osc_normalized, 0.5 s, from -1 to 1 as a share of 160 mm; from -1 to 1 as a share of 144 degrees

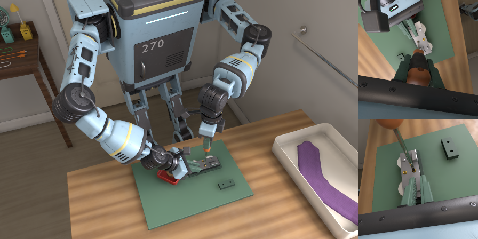R 490 -88 46, 15 75 -65, 98 -20 -1, 10. L 496 -50 184, -2 0 -100, -65 76 2, 31. Base. Camera 993 -451 942, -61 35 -72, 51 86 -1

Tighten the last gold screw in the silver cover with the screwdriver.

[0.000, 0.000, 0.000, 0.000, 0.000, 0.000, 1.00, 0.005, -0.011, 0.006, -0.002, 0.001, -0.174, 1.00, 0.000, 0.000, 0.000]
